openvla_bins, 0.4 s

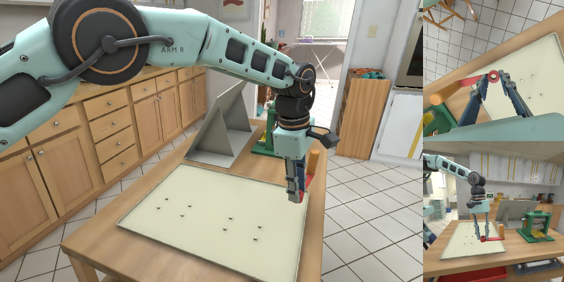R 214 120 608, 20 86 46, -59 48 -65, 31. Base. Camera 487, -3 -90 -44

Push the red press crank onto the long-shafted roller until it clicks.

128 104 145 185 188 163 40 128 128 128
